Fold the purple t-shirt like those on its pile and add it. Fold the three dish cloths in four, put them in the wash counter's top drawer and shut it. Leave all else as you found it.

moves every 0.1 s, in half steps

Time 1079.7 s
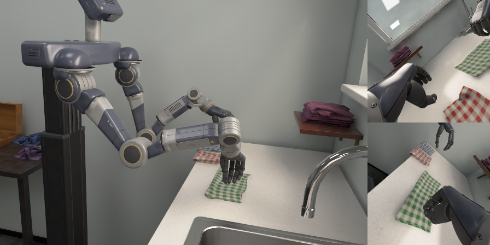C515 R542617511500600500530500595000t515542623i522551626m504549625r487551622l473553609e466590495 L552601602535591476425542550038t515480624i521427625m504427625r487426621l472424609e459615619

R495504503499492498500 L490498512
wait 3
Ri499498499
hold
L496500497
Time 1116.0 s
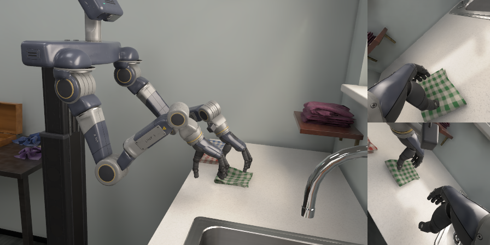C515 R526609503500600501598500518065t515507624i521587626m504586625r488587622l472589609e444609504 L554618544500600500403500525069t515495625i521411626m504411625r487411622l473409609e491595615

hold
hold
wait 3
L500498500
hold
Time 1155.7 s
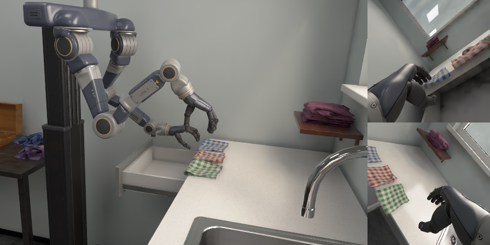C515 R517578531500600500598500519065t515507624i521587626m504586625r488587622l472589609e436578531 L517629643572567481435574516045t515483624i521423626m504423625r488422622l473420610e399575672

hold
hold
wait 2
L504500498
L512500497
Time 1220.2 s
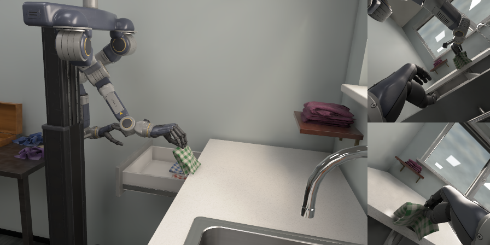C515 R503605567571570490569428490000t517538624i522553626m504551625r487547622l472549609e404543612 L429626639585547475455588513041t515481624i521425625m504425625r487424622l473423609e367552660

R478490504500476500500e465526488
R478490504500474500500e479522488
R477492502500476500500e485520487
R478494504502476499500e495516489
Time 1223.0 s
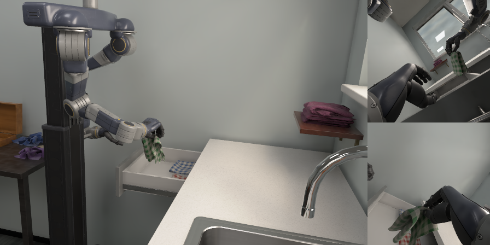C515 R471605593530573562532431565000t517538624i522553626m504551625r487547621l472549609e391574585 L429626639585547475455588513041t515481624i521425625m504425625r487424622l473423609e367552660

R493508535498490501500
R494510534496490502500e496498502
R495512536496488500500e497498504
R498512537497490499500
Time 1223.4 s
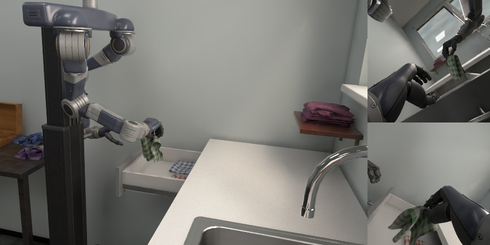C515 R470608601524575562527433569000t517538624i522553626m504551625r487547621l472549609e390573585 L429626639585547475455588513041t515481624i521425625m504425625r487424622l473423609e367552660

R498512537498490501500
R496512533498492501500
R499510530498492501500
R498508528498492501500
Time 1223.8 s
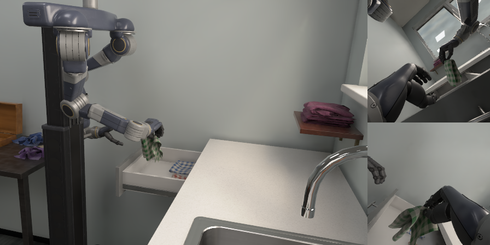C515 R469610609520576562523435572000t517538624i522553626m504551625r488547621l472549609e389574584 L429626639585547475455588513041t515481624i521425625m504425625r487424622l473423609e367552660

R501508524498494501500e504498503
R500508522500496500500
R502506517500496500500
R500504513
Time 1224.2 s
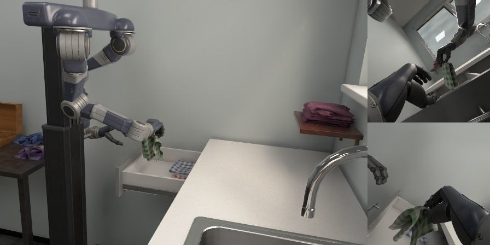C515 R469612614517576563520435573000t517538624i522553626m504551625r488547621l472549609e389574584 L429626639585547475455588513041t515481624i521425625m504425625r487424622l473423609e367552660

R500504509500498500500
R499502507
hold
R500500500
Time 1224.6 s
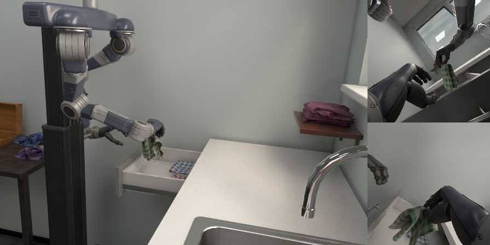C515 R469613615516576563519435574000t517538624i522553626m504551625r488547621l472549609e389574583 L429626639585547475455588513041t515481624i521425625m504425625r487424622l473423609e367552660

R500500500
hold
hold
hold
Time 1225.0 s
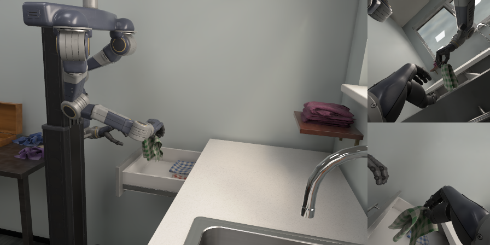C515 R469613615516576563519435574000t517538624i522553626m504551625r488547621l472549609e389574584 L429626639585547475455588513041t515481624i521425625m504425625r487424622l473423609e367552660

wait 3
R500502500
R502504504498498501500
R502506508
R503508512
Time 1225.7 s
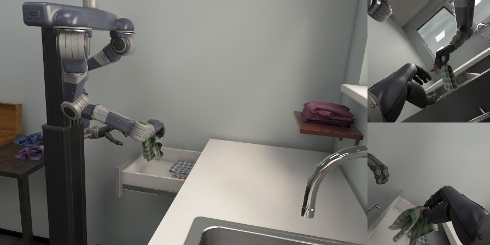C515 R469614617515577562519436574000t517538624i522553626m504551625r488547621l472549609e390574583 L429626639585547475455588513041t515481624i521425625m504425625r487424622l473423609e367552660

R505512515497500499500
R504518518
R506522522498500501500
R507522523496500502500e508496507
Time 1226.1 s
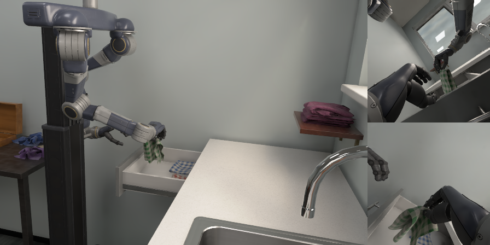C515 R471618621515578561519437576000t517538624i522553626m504551625r488547621l472549609e390574583 L429626639585547475455588513041t515481624i521425625m504425625r487424622l473423609e367552660

R506524522e507496510
R506526522496500500500
R505528520496500500500
R503526516496500500500
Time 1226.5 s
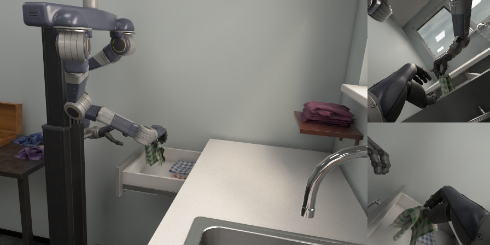C515 R472624626515580558520440577000t517538624i522553626m504551625r488547621l472549609e392574584 L429626639585547475455588513041t515481624i521425625m504425625r487424622l473423609e367552660

R504526513
R503526512496500502500
R502526508496500502500
R501524506496500500500
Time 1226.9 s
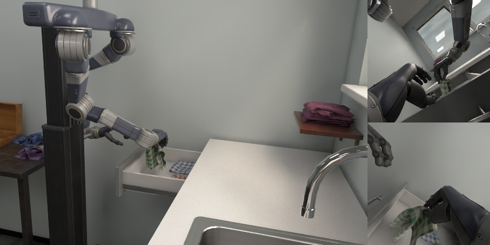C515 R472630629514582556520442579000t517538624i522553626m504551625r488547621l472549609e394575583 L429626639585547475455588513041t515481624i521425625m504425625r487424622l473423609e367552660

R501524506496500500500
R502524504496500500500e509498505
R501524502496500500500
R499524503496500502500
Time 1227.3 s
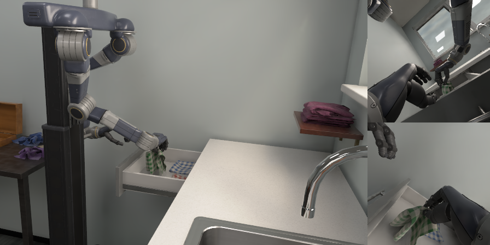C515 R473636630513584553520445581000t517538624i522553626m504551625r488547621l472549609e396575584 L429626639585547475455588513041t515481624i521425625m504425625r487424622l473423609e367552660

R499526498495500503500
R499524494494500501500
R497524490494500501500
R497524484494500501500
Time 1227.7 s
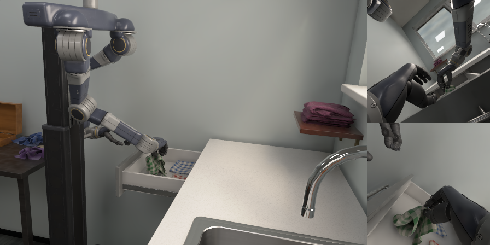C515 R472641628512586550521449583000t517538624i522553626m504551625r488547621l472549609e397576582 L429626639585547475455588513041t515481624i521425625m504425625r487424622l473423609e367552660

R496524478492500502500
R495522476492500502500
R492522475495500503500
R493522472495500503500
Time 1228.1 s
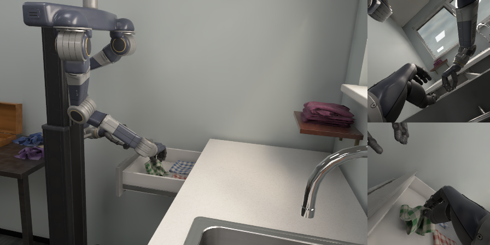C515 R471647623511589545521454586000t517538624i522553626m504551625r488547621l472549609e397577580 L429626639585547475455588513041t515481624i521425625m504425625r487424622l473423609e367552660

R494520474492500502500
R493518477492500502500e498502496
R494518474492500502500e498500496
R494516474492500502500
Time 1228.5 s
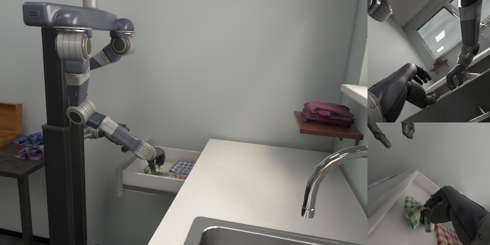C515 R470651617510591540522459589000t517538624i522553626m504551625r488547621l472549609e397578578 L429626639585547475455588513041t515481624i521425625m504425625r487424622l473423609e367552660

R495516476492500502500
R494514478492500502500
R495512480495500503500
R496510482496500502500
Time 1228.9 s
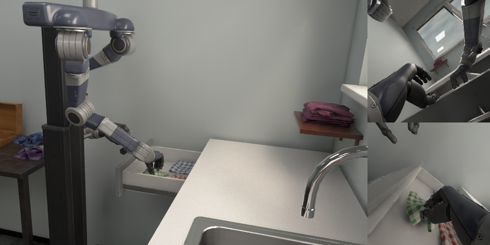C515 R469654613509593535523464590000t517538624i522553626m504551625r488547621l472549609e396579576 L429626639585547475455588513041t515481624i521425625m504425625r487424622l473423609e367552660

R497508484496500500500
R497504488496500500500
R496502493
R497502495
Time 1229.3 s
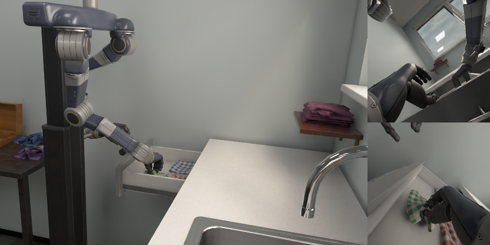C515 R468655611509594533523466591000t517538624i522553626m504551625r488547621l472549609e396579575 L429626639585547475455588513041t515481624i521425625m504425625r487424622l473423609e367552660

hold
hold
hold
R500506500498500501500
R500512500496500502500
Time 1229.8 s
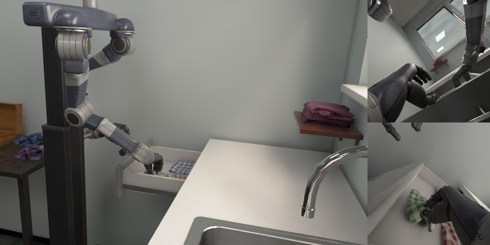C515 R468656610508594532523467591000t517538624i522553626m504551625r488547621l472549609e396580575 L429626639585547475455588513041t515481624i521425625m504425625r487424622l473423609e367552660

R500518500495500503500
R501520502494500501500
R500518500496500500500
R500514500496500500500
